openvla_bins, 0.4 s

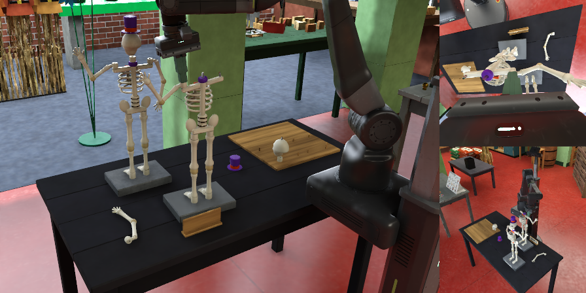R -103 -190 1220, 9 86 50, -87 31 -37, 0. Base. Camera 814, 3 -90 -44

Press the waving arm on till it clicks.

129 136 133 128 128 127 1 128 128 128
